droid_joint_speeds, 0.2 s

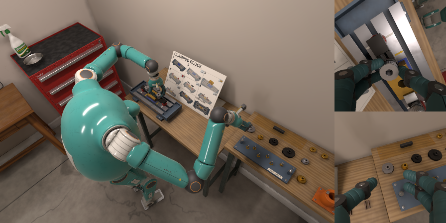R joints 38 52 4 111 41 -92 117, 564 -391 231, 69 -6 -72, -9 -100 0, 41, tips 0 -30 145, 12 29 146, -12 29 147. L joints 80 55 -66 120 85 -90 58, 381 128 124, 0 0 -100, -93 38 0, 21, tips 0 19 145, 12 -18 147, -12 -19 146. Torso joints 476. Base. Camera 5 -710 1066, 28 56 -78, 82 -56 -11

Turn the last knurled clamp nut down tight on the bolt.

[0.00, 0.00, 0.00, 0.00, 0.00, 0.00, 0.00, 0.67, 0.000, 0.000, 0.000, 0.000, 0.000, 0.000, 0.000, 0.000, 0.000, 0.02, 0.02, -0.02, -0.01, 0.01, 0.02, -2.09, 0.95, 0.000, 0.000, 0.000, 0.000, 0.000, 0.000, 0.000, 0.000, 0.000, 0.000, 0.000, 0.000, 0.00]
